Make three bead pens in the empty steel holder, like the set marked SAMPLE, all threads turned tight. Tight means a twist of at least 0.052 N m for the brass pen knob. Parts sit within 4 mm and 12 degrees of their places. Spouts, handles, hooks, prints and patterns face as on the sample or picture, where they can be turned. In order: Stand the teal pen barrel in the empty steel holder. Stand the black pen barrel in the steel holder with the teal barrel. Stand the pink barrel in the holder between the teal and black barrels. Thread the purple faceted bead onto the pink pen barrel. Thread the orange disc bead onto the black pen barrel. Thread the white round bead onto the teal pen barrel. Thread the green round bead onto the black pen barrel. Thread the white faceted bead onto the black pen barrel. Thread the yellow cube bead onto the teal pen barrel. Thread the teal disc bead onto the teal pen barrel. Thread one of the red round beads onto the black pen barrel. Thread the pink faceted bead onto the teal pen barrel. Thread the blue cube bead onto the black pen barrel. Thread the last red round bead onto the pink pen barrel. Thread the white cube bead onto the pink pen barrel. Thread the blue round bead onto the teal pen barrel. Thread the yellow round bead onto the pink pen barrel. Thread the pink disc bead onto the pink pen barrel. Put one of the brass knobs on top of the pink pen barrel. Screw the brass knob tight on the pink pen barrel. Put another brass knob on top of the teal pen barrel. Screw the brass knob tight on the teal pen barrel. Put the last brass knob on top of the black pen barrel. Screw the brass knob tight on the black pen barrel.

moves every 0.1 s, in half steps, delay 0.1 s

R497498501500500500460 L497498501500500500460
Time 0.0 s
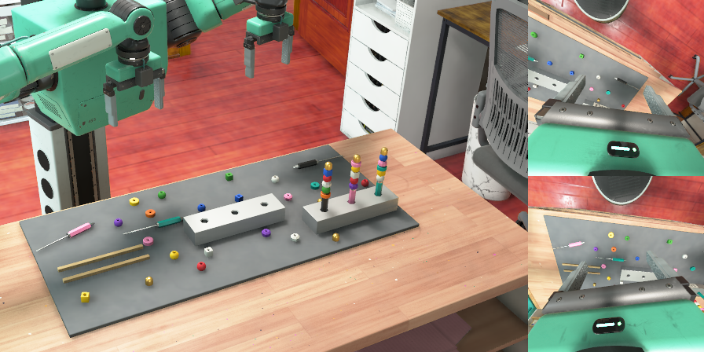C533 R437701618501600500571499571110e364662563 L508697670500600500572500570110e536655759

R498502499502504501460 L502504501502496501460
R499508497503512502460 L507514500505490503460
R501514496505516503460 L513524499507482507460
R502514494505516503462 L514530497508478510460
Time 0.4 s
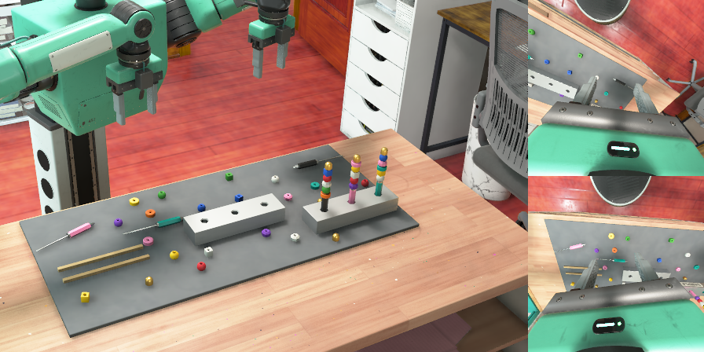C533 R438702617499600502575499566058e364663562 L509699670498600502568500573060e536656758

R502516494505520506500 L518536498508474513500
R501522491507526507500 L521542498510470514500
R502526490510530507500 L521544498511468515500e510520492
R502528490511532505500 L521544495510468517500e509520494
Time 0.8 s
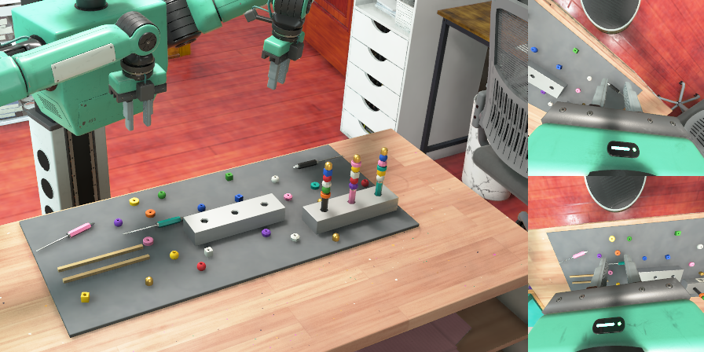C533 R439707615496600507585500553031e364665562 L514707669487599508551500586030e538660757

R502528490511534505500 L521544495507468517500e509524497
R505526489512534504500 L521544495506466516500
R507526490512534504500 L523544494505466518500
R505528489512534504500e485518494 L522544493505468518500
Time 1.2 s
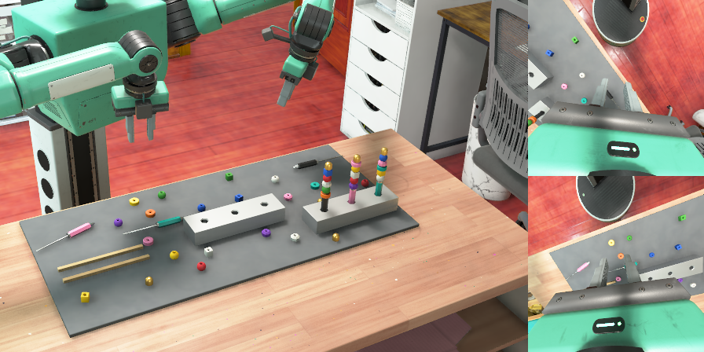C533 R440713612495598518595499530031e361670560 L519717667472596508529500596030e540665757

R505528489513532502500 L522544493504468519500
R505526489513532502500 L523542492502468518500
R507528490512534501500 L523542492500468517500
R508528488513534499500 L521544490500468517500
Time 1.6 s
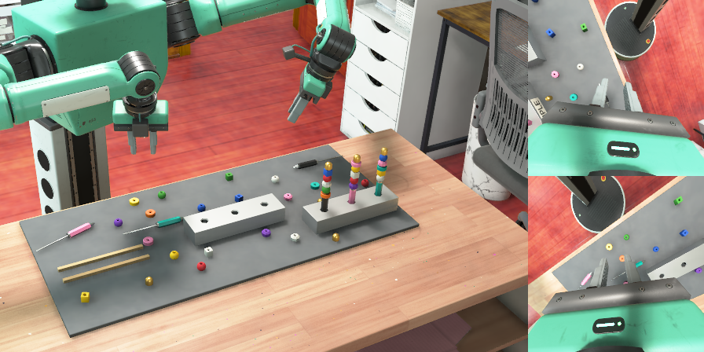C533 R442719610499596528600500506031e358674559 L524727665457590502505500600030e542672758

R508526488513532499500 L521544490499466519500e505528506
R508526488513534499500 L524542490496466519500e504528512
R508526488512534496500 L524540490495468518500
R508528488512532496500 L524542490495468518500
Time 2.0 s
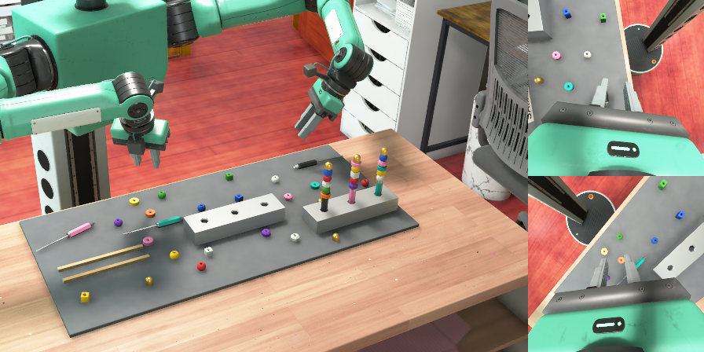C533 R444725607507593537598500480031e352679558 L530737663446583489480500598030e543678761

R509526487512532496500e474516499 L522540489494470515500
R509526487513534495500 L520534489495474514500
R509526487512534494500 L515524493496480509500
R509528487510534492500 L509514497497486505500
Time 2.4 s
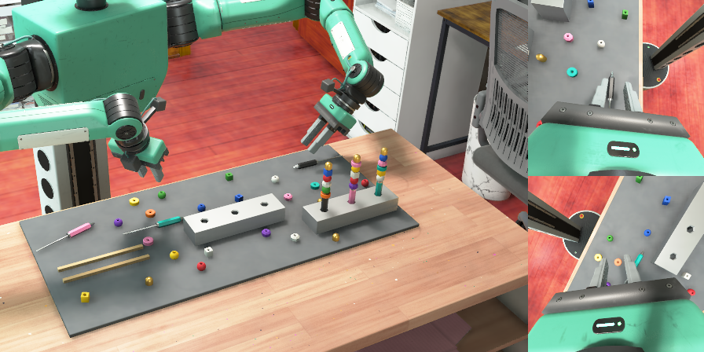C533 R447731604520588542590500457031e346684558 L535745661440576474460500592030e544685764

R510526485510534492500 L504506498498492503500
R510524485510532492500
R510526485511534491500 L497500501
R510526485510534490500 L497500501
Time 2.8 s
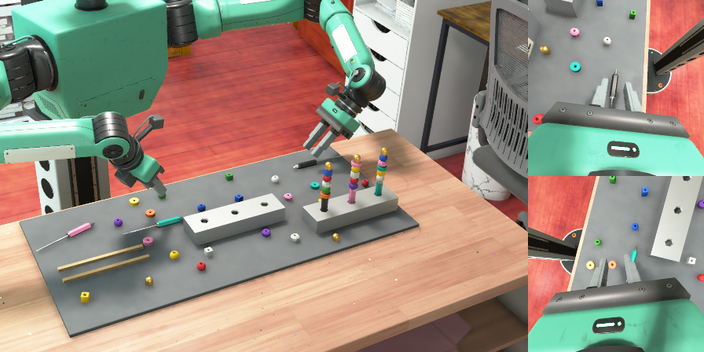C533 R449737600535583542577500436031e339689558 L536747660440574470456500590030e544687765

R510526482510534490500 L497500501500500500500
R510524482507532490500 L499498502
R507522486507528490500
R508520488506524492500e486504503
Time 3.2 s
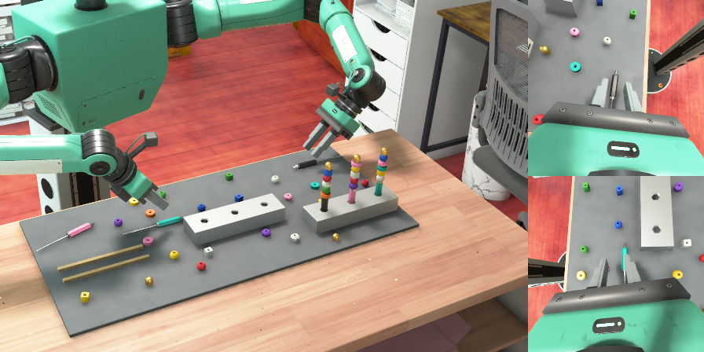C533 R452743597551578537559500419031e333693559 L536747660440574470456500590030e544687765

R506514492503520495500
R503508495501512496500
R499506497501506496500
R498500499501504498500
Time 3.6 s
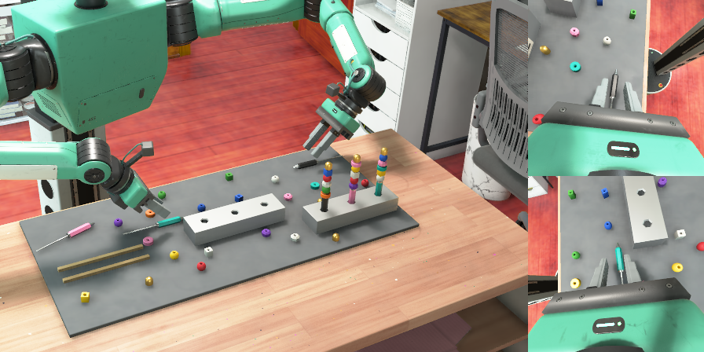C533 R453746595559574532548500412031e330694560 L536747660440574470456500590030e544687765

R500498500
hold
hold
hold
hold
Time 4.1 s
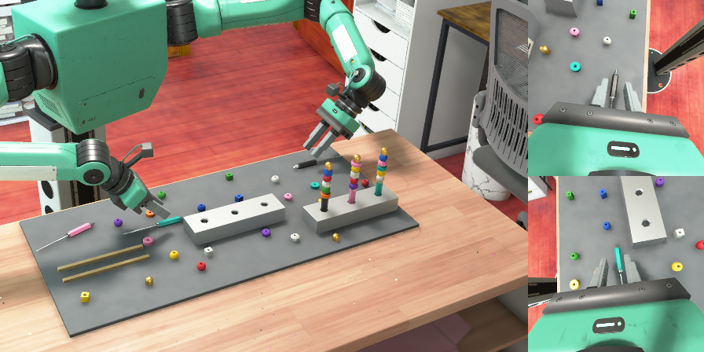C533 R454747594559574532547500412031e330694560 L536747660440574470456500590030e544687765

R496498502
R496496502 L496496502
R496496502
L496496502
hold
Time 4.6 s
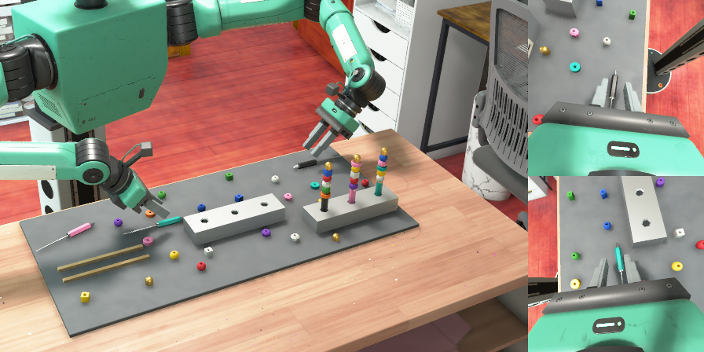C533 R453746594559574532547500412031e330694560 L536747660440574470456500590030e544687765

hold
R500510500500500500497
R501522498
R501528498498500499497
R499528497498500499497
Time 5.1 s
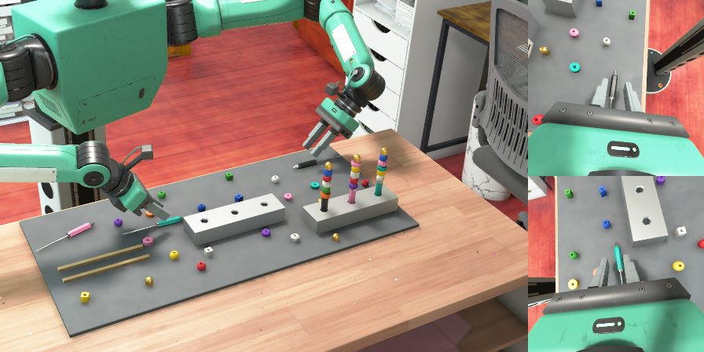C533 R454749594559574532547500412028e330695560 L536747660440574470456500590030e544687766

R498522499
R499514502
R498508503
hold
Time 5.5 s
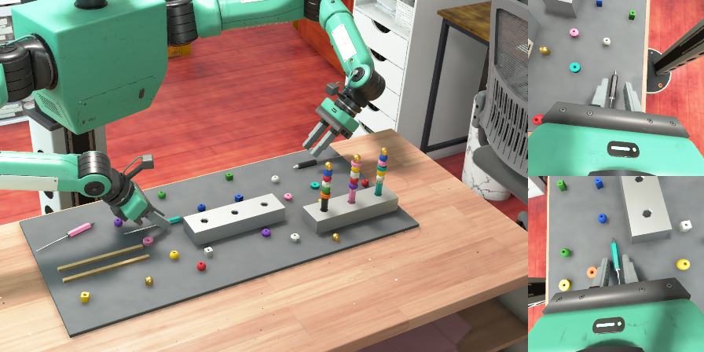C533 R454754594560574531547499412025e331697559 L536747660440574470456500590030e544687765

hold
R499498502500500500497
hold
R497498501500500500497
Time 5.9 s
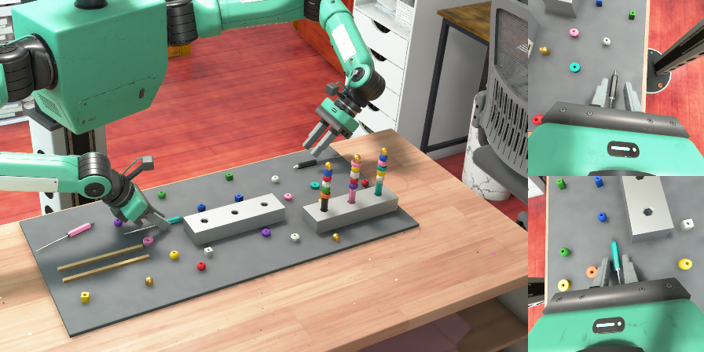C533 R454754594560574531547499412022e331697559 L536747660440574470456500590030e544687766

hold
R499498502500500500497
hold
R499498502500500500497
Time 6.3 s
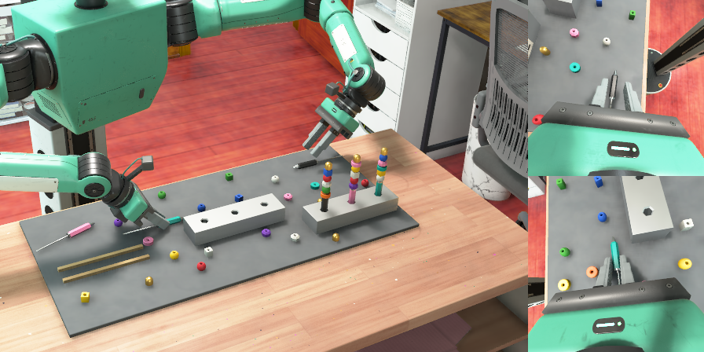C533 R454754594559574531547499412016e331697559 L536747660440574470456500590030e544687766

hold
R497500501500500500497
hold
R499496502
R499484502
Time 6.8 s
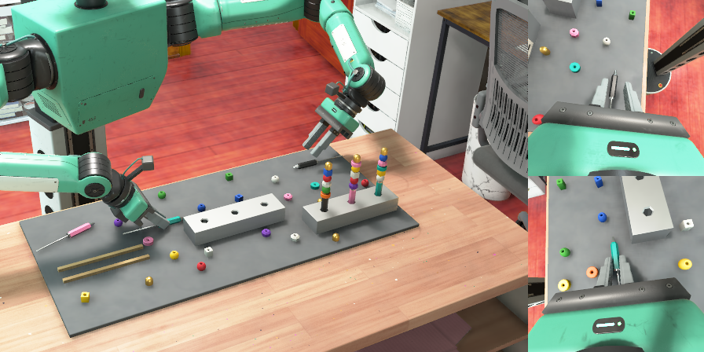C533 R454754594559574531547500412014e331697559 L536747660440574470456500590030e544687766

R501470503
R508460506494494508500
R518456510489486516500
R528464512485482521500e580456487
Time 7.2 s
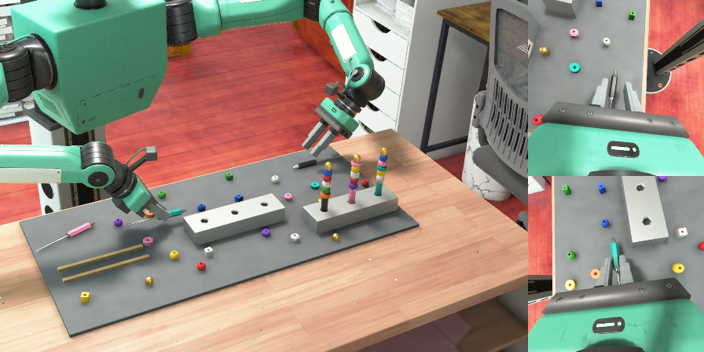C533 R455748594555577531550499413014e333695559 L535747660440574470456500590030e544687765

R531476512486482524500
R531480512483480525500
R531480512480480525500
R531482512478480524500
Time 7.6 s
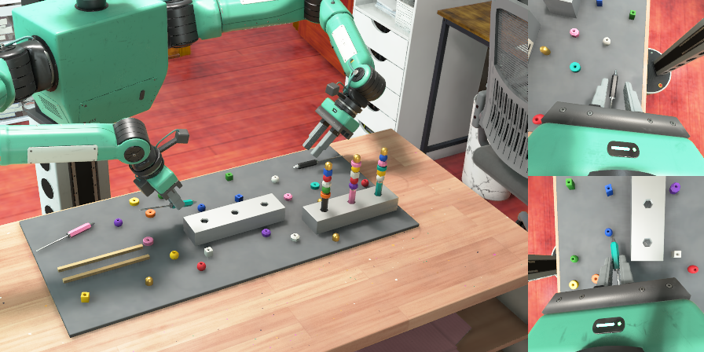C533 R462743597536589528562499422014e350686557 L536747660440574470456500590030e544687766

R531482512480480522500
R530480509478480521500
R530480509478480521500
R531480507477480518500
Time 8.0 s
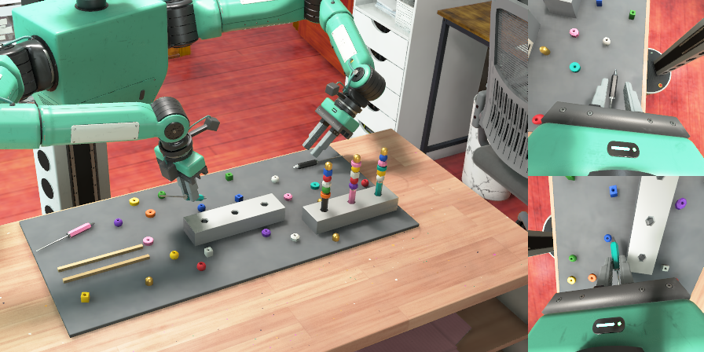C533 R469739599516597517573499432014e370677559 L536747660440574470456500590030e544687766

R531480507476480517500
R531478507476480517500e584460537 L497498501
R531478507474480516500
R533478506474480516500
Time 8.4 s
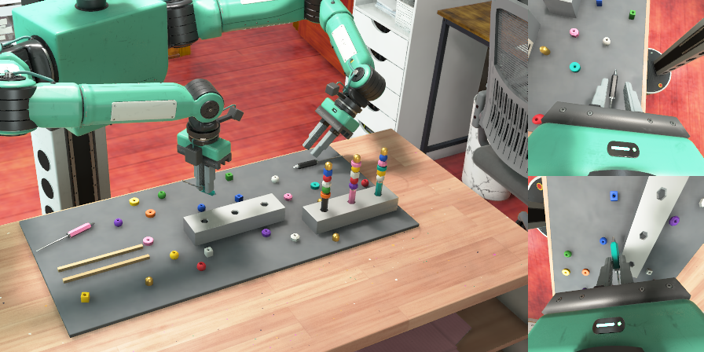C533 R477735601501600501583500444014e388669565 L536747660440574470456500590030e544687766

R533478506473480515500
R534476504473480515500
R534478504472478512500
R535482505472478512500
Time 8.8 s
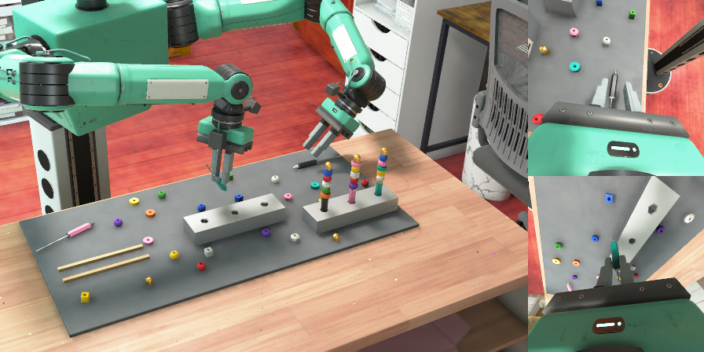C533 R485730602491598480590500457014e403662575 L536747660440574470456500590030e544687766

R535486505470480511500
R535494505470480508500
R537500506471480507500
R537504506471480507500
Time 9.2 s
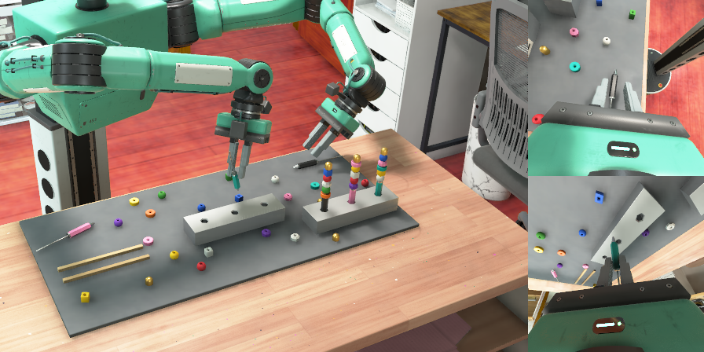C533 R493728603488590458596499472014e416658585 L536747660440574470456500590030e544687766

R537508506471478507500
R540510506469478506500
R539510507471480504500
R533508506474484502500
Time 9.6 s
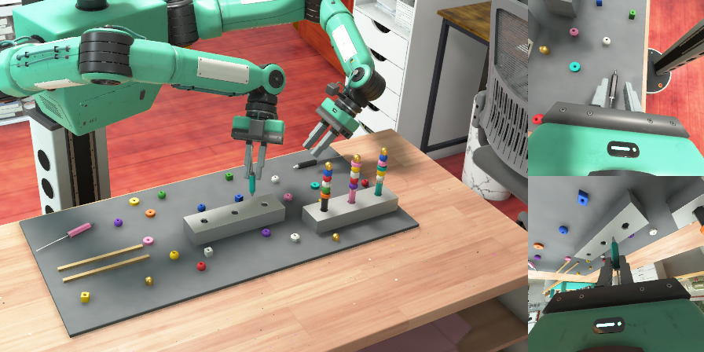C533 R502730604492578438599500487014e427657596 L536747660440574470456500590030e544687766

R527506504478486500500
R518502503486490500500
R509500501490494500500
R503500502496496499500
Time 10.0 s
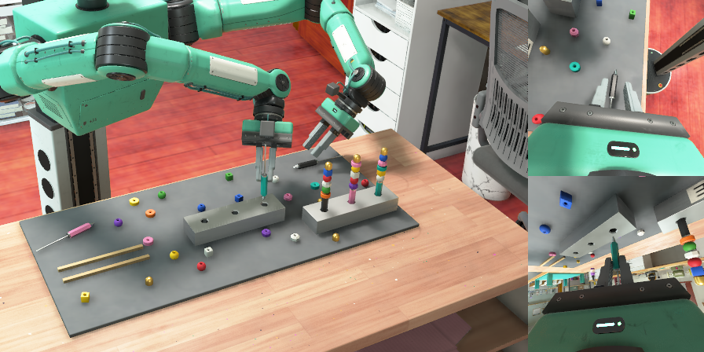C533 R508732605497568427600500496014e433658604 L536747660440574470456500590030e544687766

hold
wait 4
R496498499
hold
hold
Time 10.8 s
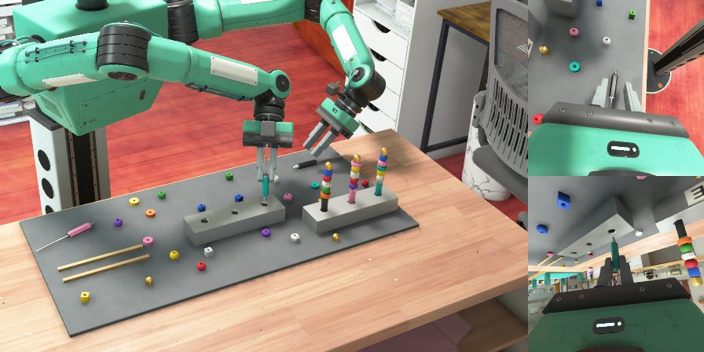C533 R508732605498567426600499497014e434658605 L536747660440574470456500590030e544687766

hold
R497508498 L500510500500500500497
R495518497 L503522502498498499500
R497522498 L503530502
R497522501 L502530501
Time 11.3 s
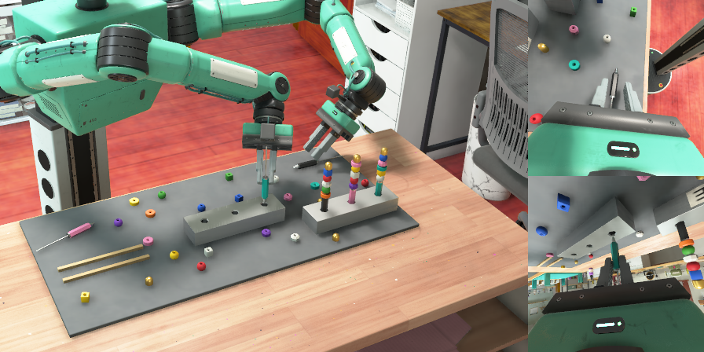C533 R508734605498567426600499497014e434659604 L536749660440574470455500589030e544688766

R497522501 L498522499e502502490
R496522499 L497514501
R496520499 L497506501
R497520498 L497502501500500500497
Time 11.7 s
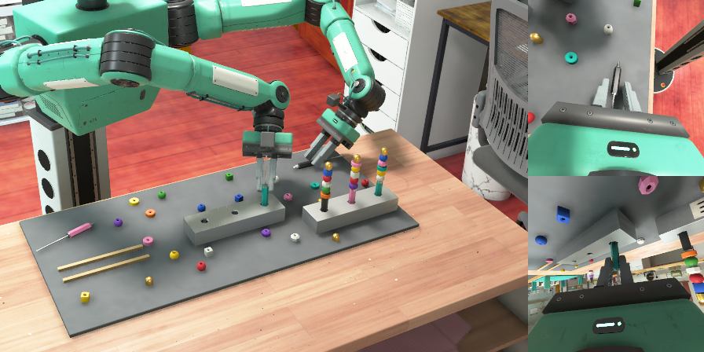C533 R508739605498567426600499497014e435662604 L537755660440574469455501589027e544689765

R497512498
R497506498 L497498498500500500497
hold
L498498499500500500497
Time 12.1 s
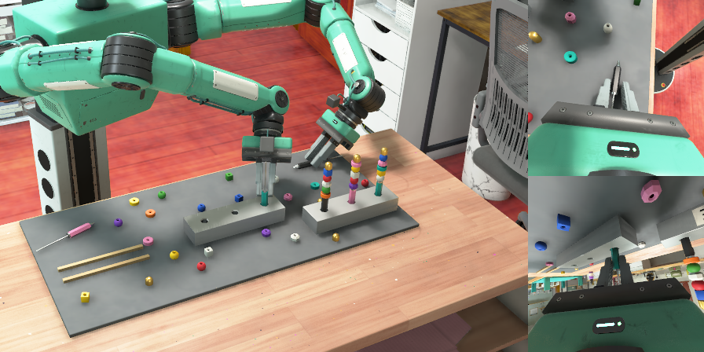C533 R508742605498567426600499497014e436664604 L537755661440574469455501589021e544690765

hold
L497498501500500500497
hold
L497498501501500498497
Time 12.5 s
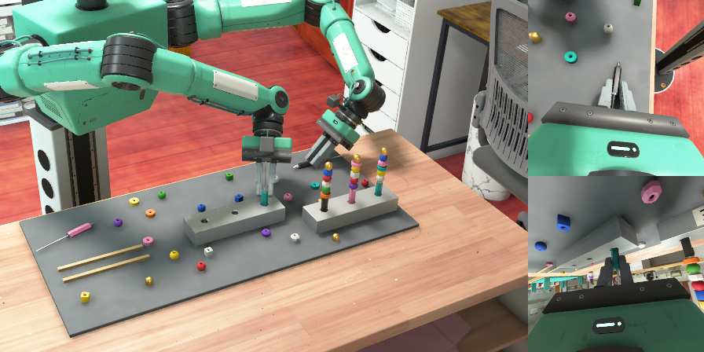C533 R508742605498567426600499497014e436664604 L537755660440574469455501589015e544690765

hold
R497504498502500501513
L497498498500500500497
hold
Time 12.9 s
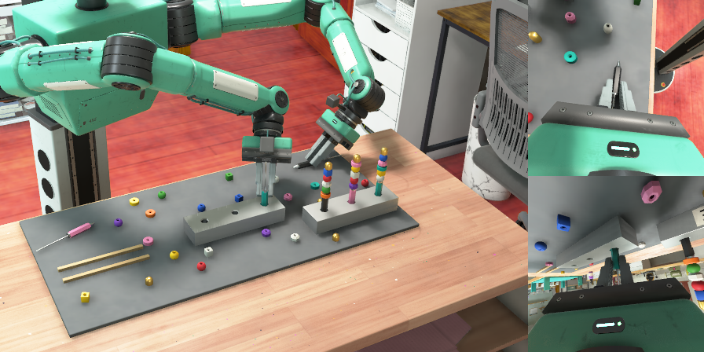C533 R508742605498567426600500497020e436664604 L537755661440574469455501589014e544690765

hold
R494492508 L497490501
R497482518 L497476501
R488472528504502498503 L489464495502502494500
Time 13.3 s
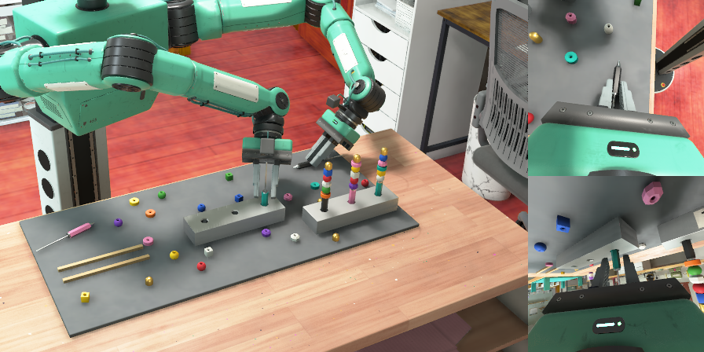C533 R508742605498567426600500497027e436664604 L537755660440574469455500589014e544689765

R469464534511506498500e487474498 L476456481506508487500
R444472522518512498500 L462456467509516480500
R422492497528514498500 L456468458511520474500
R411510477532516496500 L454478454512520472500e501454428
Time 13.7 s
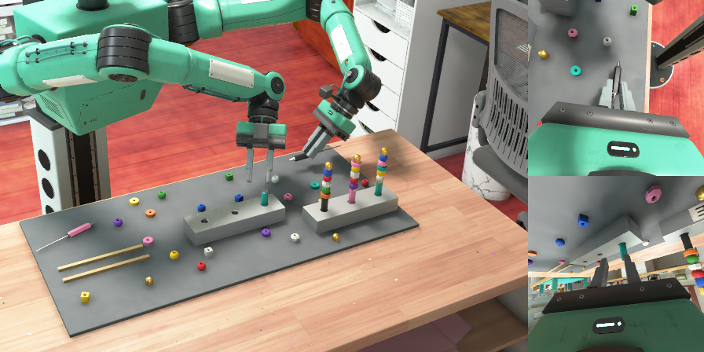C533 R503736611496573431600499493030e432659603 L533747657445580476460501592014e544684760

R410514472532518496500 L455480452511520471500e498452423
R412512476532518496500 L458480456508520471500e492450427
R413510481533518494500 L458480459508520471500e489454424
R412510480532518493500 L458478456506520470500e484456421
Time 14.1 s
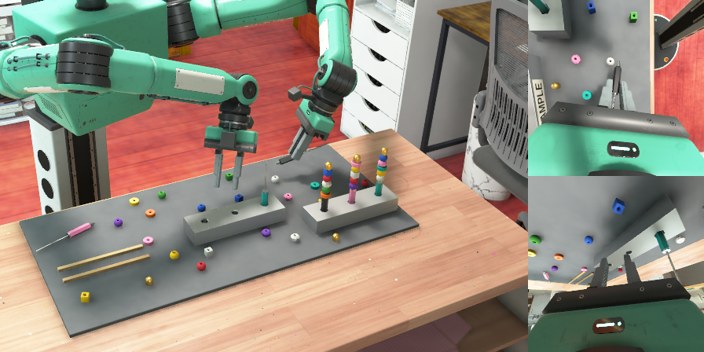C533 R484739606492587451598499481030e416658585 L524743647461591489475501597014e544673745

R411510477532518493500 L456478455504520469500
R414510477532516493500 L457478453504520469500
R417510476531516490500 L458478452504520469500
R416510478530518489500 L458478452502520470500
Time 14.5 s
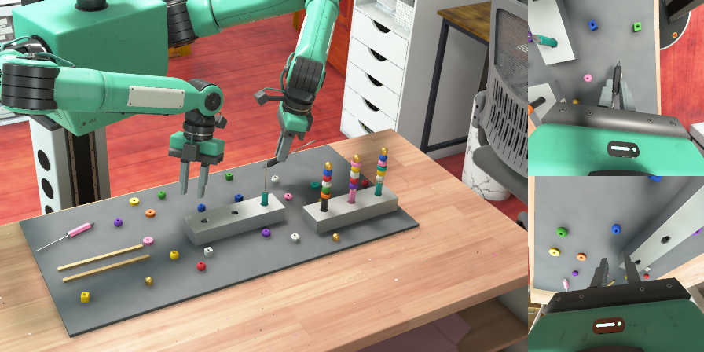C533 R466741601492596474595499469030e393663569 L515738637482598498490500600014e539664729

R416508478530518489500 L460476453499520470500e461456427
R417506479531516487500 L459476454499518470500e455456428
R417506479529516486500 L460476453497520469500e453460428
R417506479529518486500 L458476452497520469500
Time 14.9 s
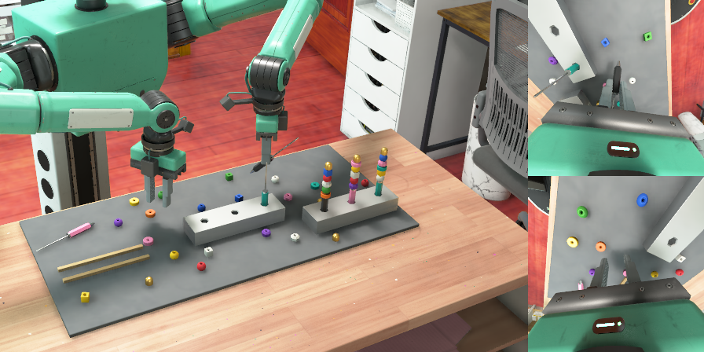C533 R448743596500600497590499457030e365671560 L506734626504600499505500600014e531654714

R422506480527518485500 L461476451496520471500
R423506478527516485500e362546514 L461480451494520469500
R422506480527516482500e361544528 L461484451494520469500
R422504480527516482500 L459490450492520470500
